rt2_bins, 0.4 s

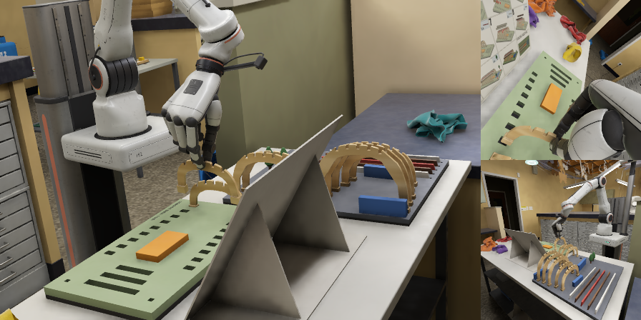R 563 -174 165, -10 7 -99, 8 -99 -8, 0, tips 21 56 176, 23 77 177, 9 63 90, -14 60 80, -31 60 72. Base. Camera 1502 -1082 575, -64 70 -31, 76 65 -10

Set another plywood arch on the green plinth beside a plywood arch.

0 128 127 112 130 128 128 254 128 128 128 128 128 128 128 128 128 128 128 128 128 128 128 128 128 128
